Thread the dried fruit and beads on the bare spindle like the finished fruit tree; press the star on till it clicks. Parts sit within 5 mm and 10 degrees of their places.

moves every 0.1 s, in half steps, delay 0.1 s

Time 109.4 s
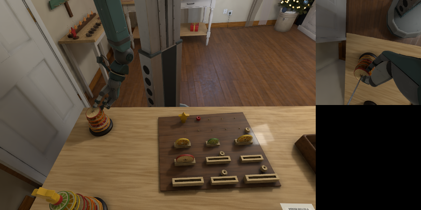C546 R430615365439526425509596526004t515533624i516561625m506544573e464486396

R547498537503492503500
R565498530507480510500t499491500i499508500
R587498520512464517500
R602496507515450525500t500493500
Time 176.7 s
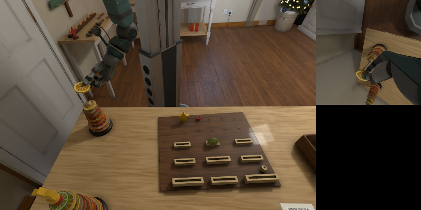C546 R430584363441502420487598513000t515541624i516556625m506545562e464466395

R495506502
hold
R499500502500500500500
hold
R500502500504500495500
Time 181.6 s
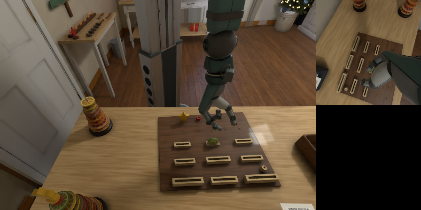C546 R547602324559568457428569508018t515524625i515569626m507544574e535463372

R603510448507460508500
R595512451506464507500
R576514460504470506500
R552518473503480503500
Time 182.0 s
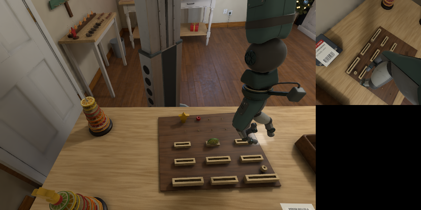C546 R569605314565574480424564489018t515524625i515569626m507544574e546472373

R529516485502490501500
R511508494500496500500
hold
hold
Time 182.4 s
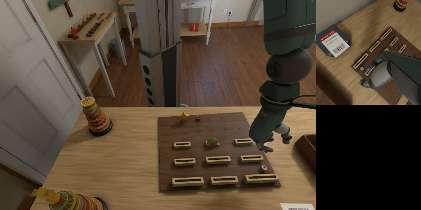C546 R577608310565575488424563483018t515524625i515569626m507544574e549480375

hold
R498510499e500510500
R500524500e498524499
R500540500e500540500
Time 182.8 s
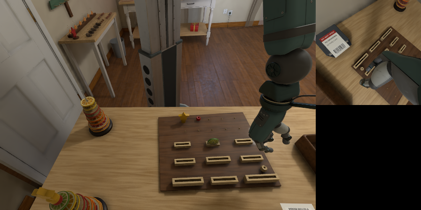C546 R577608310565575488424563483018t515524625i515569626m507544574e549480375

R500550500e500550500
R500556500e499556502
R500550500e500552500
R500542500e500542500
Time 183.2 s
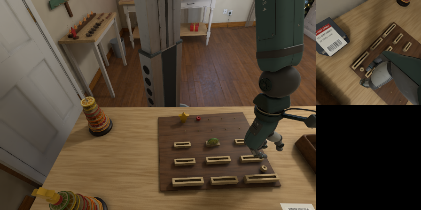C546 R577619310565575488424563483018t515524625i515569626m507544574e549491375

R500536500e500536500
R500528500e501528498
Re501512498
hold
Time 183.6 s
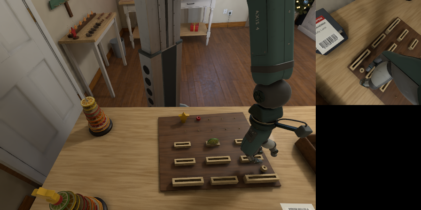C546 R577627310565575488424563483018t515524625i515569626m507544574e549499375

R500500500
hold
hold
R500520500
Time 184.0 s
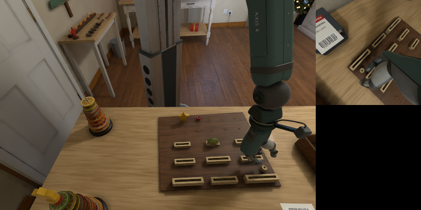C546 R577628310565575488424563483018t515524625i515569626m507544574e549499375

R501536498
R508532493
R515518487500498500500
R520508485
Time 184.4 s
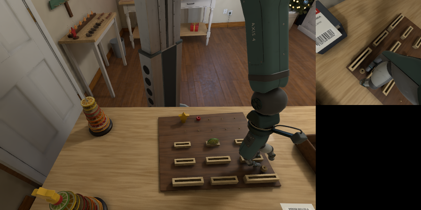C546 R577633309565575488424563483018t515524625i515569626m507544574e549506376

R521498483500498500500
R511480490
R499464497500498500500
R496458500497492501500
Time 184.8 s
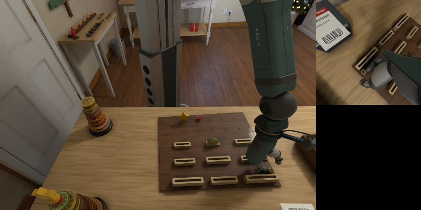C546 R581632306565575489424563482018t515524625i515569626m507544574e550509377

R497462501495482502500
R500472500489464506500
R502480501482448510500
R506486501479440512500
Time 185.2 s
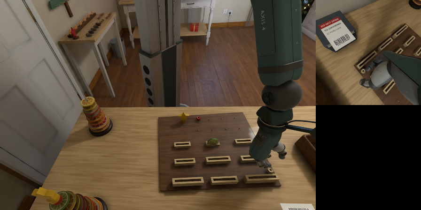C546 R581624307565576495427560467018t515524625i515569626m507544574e550499375

R509488500478436514500
R508492502476434518500
R508494502476434520500
R510498502475434521500
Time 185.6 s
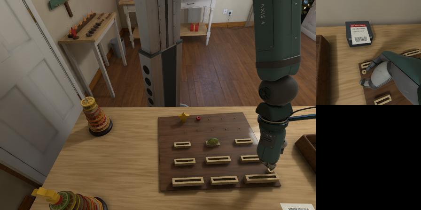C546 R581622307554583511447544428018t515524625i515569626m507544574e550496375

R511498505477436522500
R513500506476436524500
R513500506473438525500
R512502508472438527500
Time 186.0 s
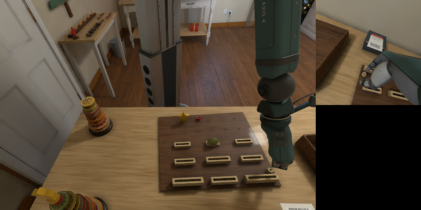C546 R583622308532593516483522404018t515524625i515569626m507544574e551494375

R512502508473440530500
R512504508473440530500
R511506509471442530500
R511506509470442532500
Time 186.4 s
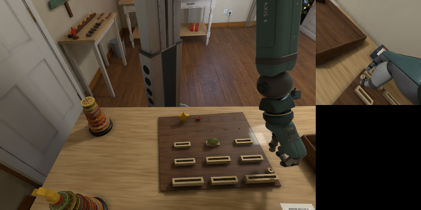C546 R584623309506600505526503404018t515524625i515569626m507544574e554494376

R510508511469444534500
R510512511469446534500
R508516510468446536500
R507518508468448536500
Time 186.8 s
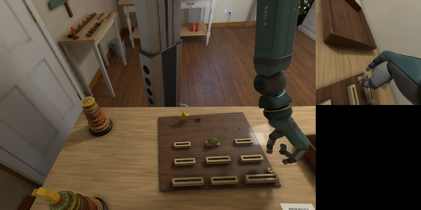C546 R585624310484597479565494424018t515524625i515569626m507544574e556495377

R505520504469454534500
R500524500475468526500
R498524495484480517500
R498514495
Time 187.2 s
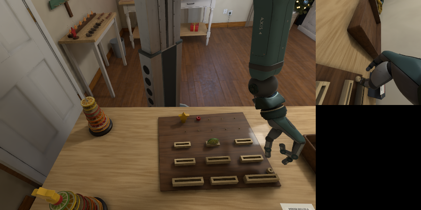C546 R586628310474583452587498450018t515524625i515569626m507544574e558502379

R498504499499498502500
R500500500
hold
R498502499
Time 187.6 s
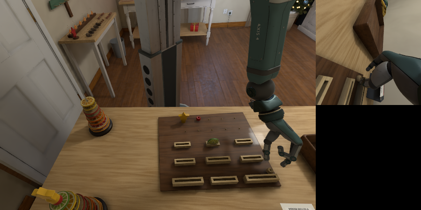C546 R585630309473581448589500454018t515524625i515569626m507544574e558504379

R491514491500502500500
R484528482500504500500
R483534479500504500500
R487530481500504500500t500507500i500494500
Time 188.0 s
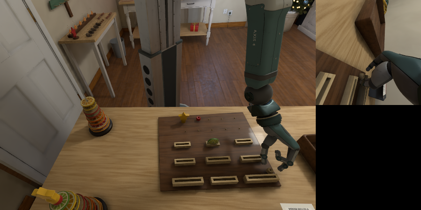C546 R583634307472581449588500452018t515524625i515569626m507544574e557508379

R493516490
R499504497t500507500i500494500
Rt501506500i501493500
Rt501505500i501493500
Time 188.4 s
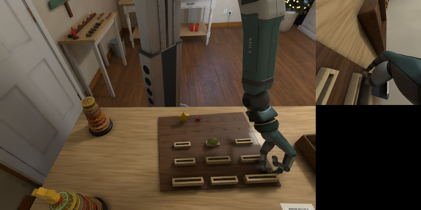C546 R582637305471581449587500451008t515531625i515564626m507544574e555513380

Rt500503499i500496499
Rt501506498i501494498m500500497
hold
Rt500509498i501491498m500500497
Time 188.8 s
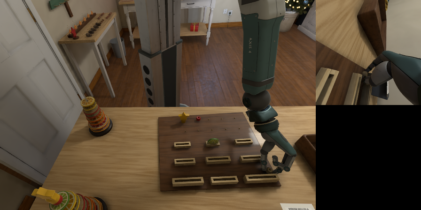C546 R582637305471581449587500451006t515532625i515562626m507544573e555513380

R500490500m500500497
R497476501
R489464506m500500497
R474454512500504500500
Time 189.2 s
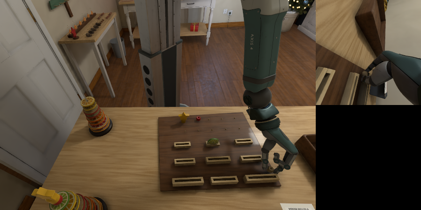C546 R581634305471581449587500451006t515532625i515562626m507544569e555511379

R448446527500508500500
R425442538500510500500m500500498
R409446544500514500500
R401452547500516500500
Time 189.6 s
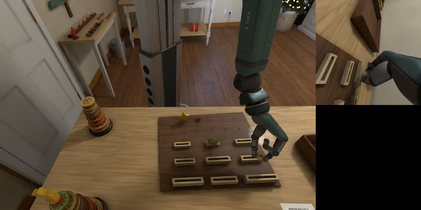C546 R569622312468581450584500446006t515532625i515562626m507544567e552495376

R397456547500516500500
R395458546502518501500
R393460546502520501500
R391462545499520502500
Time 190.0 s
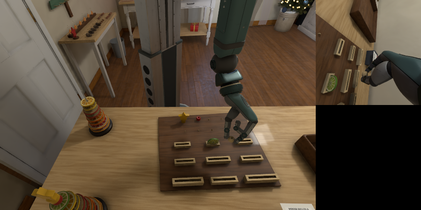C546 R548612323463581455576500436006t515532625i515562626m507544566e543481373

R390464542499522502500
R389464541500524500500
R389466541502524501500
R389466541501524503500
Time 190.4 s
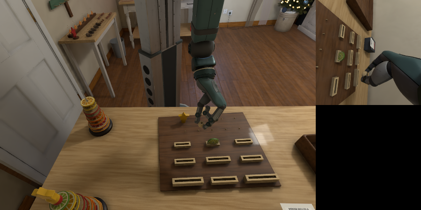C546 R525604332456581462565499424006t515532625i515562626m507544566e529472373

R388466539499526502500
R387468536500528500500
R385468535500528500500
R387468536502528501500
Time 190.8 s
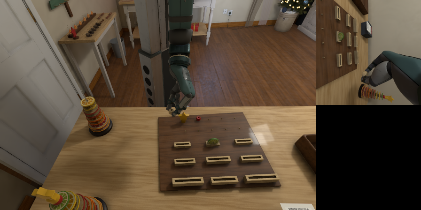C546 R502597341449581471549500413006t515532625i515562626m507544566e513465376

R386468533500528500500
R384468532499528502500
R385470531499528502500
R385470531500528500500
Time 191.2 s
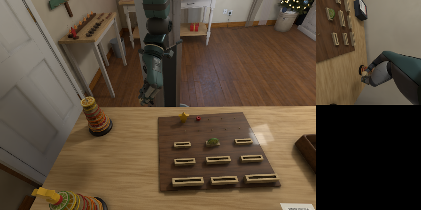C546 R478590348444581483529500404006t515532625i515562626m507544566e497458382

R383472530502528501500
R382474527502528501500
R383474525500526500500
R383476525499524502500
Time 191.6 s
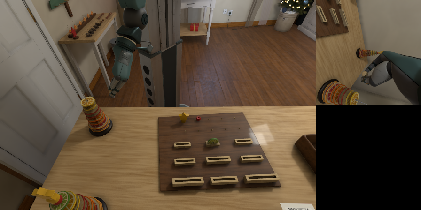C546 R453584354442581495509500400006t515532625i515562626m507544566e484452391

R388482523500522500500
R400488522500520500500
R424500516500514500500
R451510511500508500500
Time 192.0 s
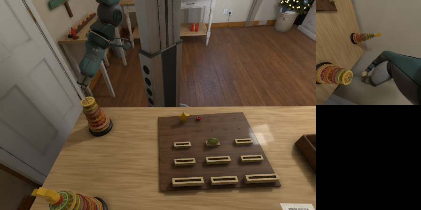C546 R430581359442581504493500400006t515532625i515562626m507544566e474450400

R475508506
hold
R499500502499500502500
hold
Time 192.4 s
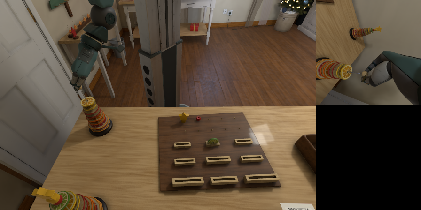C546 R426582360442581506490500401006t515532625i515562626m507544566e471452401

hold
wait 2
R501498498
hold
R503500499
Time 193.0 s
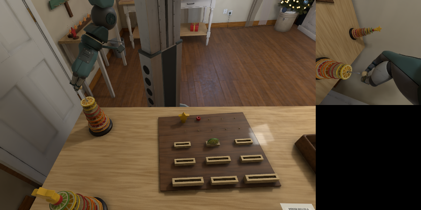C546 R426582360441581506490500401006t515532625i515562626m507544566e471452401

hold
R500500500
hold
R500504500
R502514501
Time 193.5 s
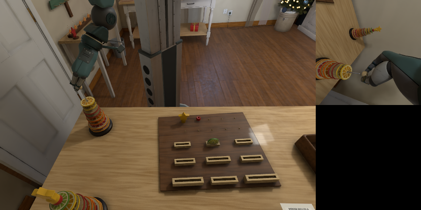C546 R426582360441581506490500400006t515532625i515562626m507544566e471452401

R502520501
R500520500
R501526498500500500500
R500540500
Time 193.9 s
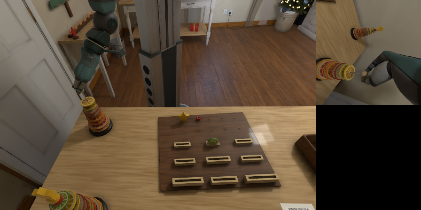C546 R426586360441581506490500400006t515532625i515562626m507544566e470455400

R500550500
R500552500
R502540501t500504499i501495499
R502518501t499500500i500499500
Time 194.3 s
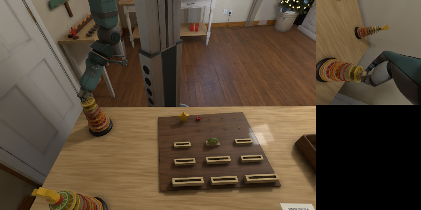C546 R426597360441581506490500401006t515532625i515562626m507544566e468464397

R503504499t500498500i500502500
R501500498t500496500i499504500
Rt501490500i500510499m500500502
Rt501492500i500508499m500501503
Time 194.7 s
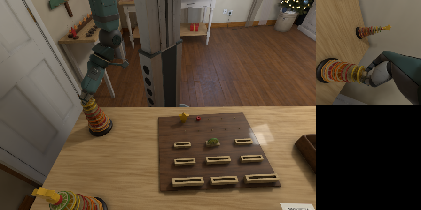C546 R426598360441581506490500400010t515529625i515565627m507544566e467467397

Rt500496499i500504499m499501504
Rm499501503
Rt500501500i500498500
Rt500501500m500500502
hold
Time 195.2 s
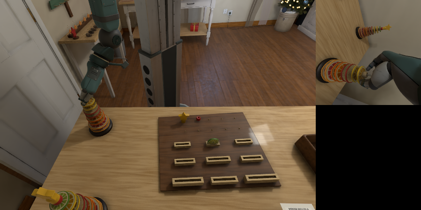C546 R426598360441581506490500400019t515524624i515570626m506545571e467467397

Rm500500502
hold
Rm500499501
Rm500499501
R506490501
R518476499500496500500m500500501
R530466496m500500501
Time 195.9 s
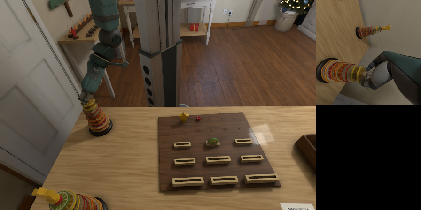C546 R426597360442581505490500400017t515524624i515569626m506544573e467466397

R537462495499496497500
R554470492498494495500t500502499i500496499
R576484484496494489500t501505499i501493499m500500498
R594496477494496484500t500501500i500497500m500500501
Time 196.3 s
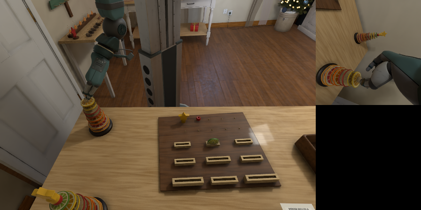C546 R435590358443582503494499400016t515525624i515569626m506544574e473458396

R607506474494496480500t500504499i500496499m500500498
R610516471494496480500t499500501i499502501m500500501
R611522470495496478500t500502500i500498500
R611524470495496478500t500497501i500502501
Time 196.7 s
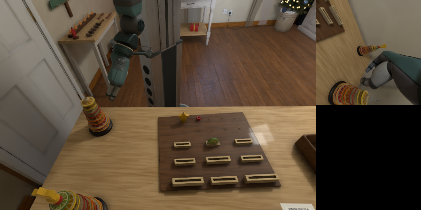C546 R457591353454589497497495400011t515528624i515564625m506544573e483456390

R613524470497496479500t500499500i500501500m500500501
R613526470497494477500
R614528469499494478500
R612530468499496478500
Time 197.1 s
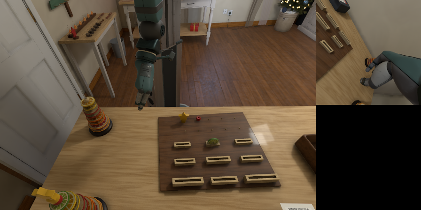C546 R481597347469595494499493400013t515527624i515566626m506544574e495460382

R611532470501496478500
R611532470501496478500
R611532470503496479500
R611536470505496480500
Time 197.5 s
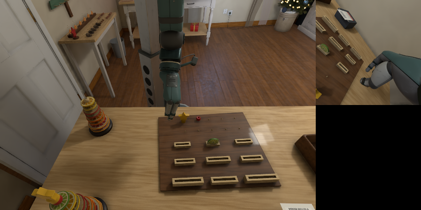C546 R505604340485599494501494400013t515527624i515566626m506544574e510465376

R611538470505498480500
R606542472505500480500
R598546474506500483500
R580548480504500486500
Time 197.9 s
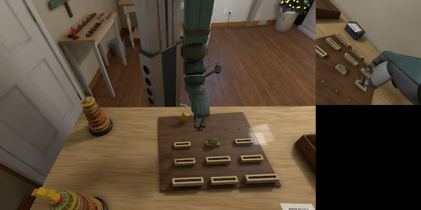C546 R529613334500600498502498400013t515527624i515566626m506544574e524473373

R552544487502500492500
R527530495
R512514499
R504502500500500500500
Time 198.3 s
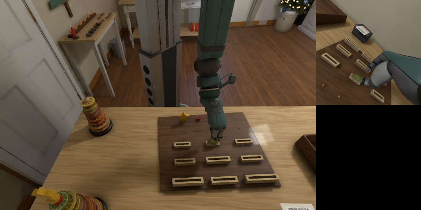C546 R541622331506600500502500400013t515527624i515566626m506544574e532482372

hold
hold
R500520500
R502538501501502498500
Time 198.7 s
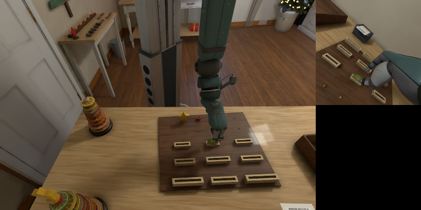C546 R541622331507600500502500400013t515527624i515566626m506544574e532482372

R504542502
R503536499t500504500i500494500
R500520500
R500506500t500504500i500494500
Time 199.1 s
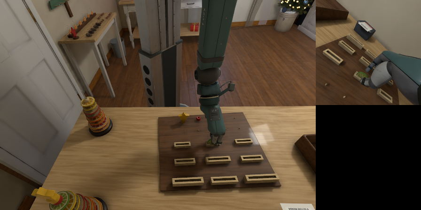C546 R542630331507600501501501400012t515528624i515565626m506544574e533491371

R500500500t500504500i501494500
Ri501494500
Rt500503500i501494500
Rt500504500i501494499
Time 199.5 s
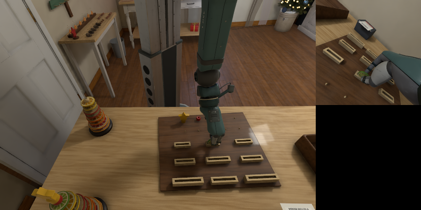C546 R542631331507600501501500400003t515533624i516557626m506544574e533491371

Rt500504500
Rt500504500
Rt500502499i500497499
Rt500505498i501493498m500500498
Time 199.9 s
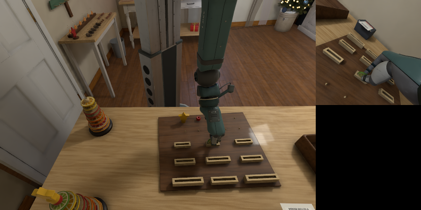C546 R542631331507600501501500400000t515536625i517553626m506544574e533491371

Rt501509497i502489496m500500497
R500496500m500500497
R500478500t501510497m500500497
R495460502499504497500m500500497
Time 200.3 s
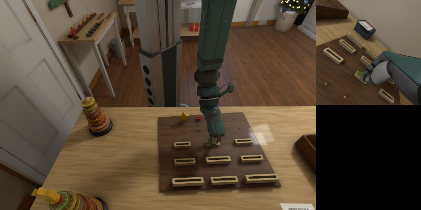C546 R542631331507600500501500400000t516536624i517551625m506544572e533491371

R480452506500516491500m500500497
R462452511499530484500m500500497
R440454516498546475500
R424454522496558470500m500500497
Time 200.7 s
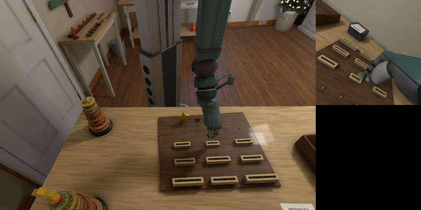C546 R538621332514599498489500401000t515536624i518551625m506544568e529482371

R418458526494564466500
R415464527493566464500m500500497
R417468528492564465500
R417470528490564465500
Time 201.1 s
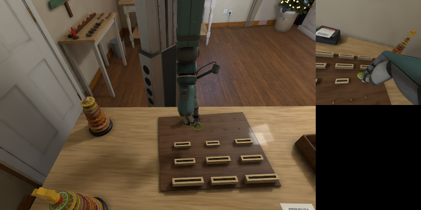C546 R522612337534592483446505416000t515537624i518551625m506544565e517475372

R417470528488564464500m500501499
R416472530488564464500
R416472530485564465500
R417474528484562464500
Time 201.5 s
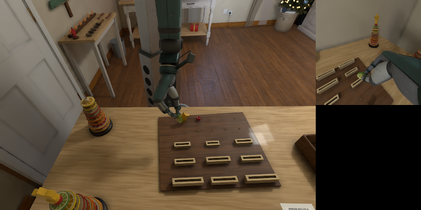C546 R505605342543579456416519449000t515537624i518551625m506545563e504472375

R419474529483562466500
R418474530481562465500
R418476530479562464500
R419478529476562465500
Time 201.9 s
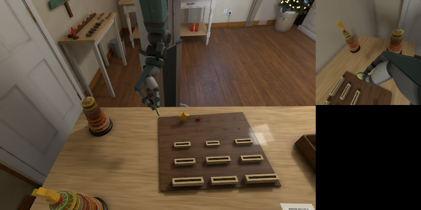C546 R487598347535560428409539488000t515537624i518551625m506545563e491470380

R419478529475560464500
R419476529472560465500
R419476529472560465500t503510497
R419478529470558464500
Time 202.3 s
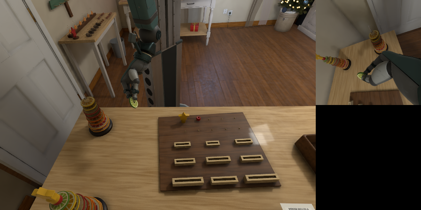C546 R469592352510538408424563517000t515537624i518551625m506545563e481469385

R417480528468558465500
R418480526468558465500
R416482525466556464500
R417484523465556466500
